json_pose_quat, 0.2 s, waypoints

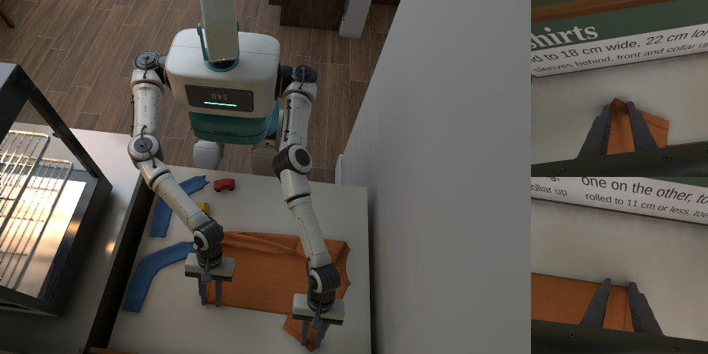R 678 43 748, 46 0 -89, -1 -100 -1, 31. L 753 339 748, 46 0 -89, -1 -100 0, 29. Base. Camera 857 208 1829, -49 -4 -87, -11 99 1
{"right": {"position": [0.678, 0.043, 0.748], "rotation": [0.003, -0.972, 0.004, -0.236], "gripper": 0.031}, "left": {"position": [0.753, 0.339, 0.748], "rotation": [0.001, -0.972, 0.004, -0.236], "gripper": 0.029}, "base": [0.000, 0.000, 0.000]}

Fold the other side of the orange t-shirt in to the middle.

{"right": {"position": [0.679, 0.043, 0.745], "rotation": [0.001, -0.973, 0.004, -0.232], "gripper": 0.025}, "left": {"position": [0.752, 0.340, 0.743], "rotation": [0.006, -0.972, 0.001, -0.235], "gripper": 0.026}}
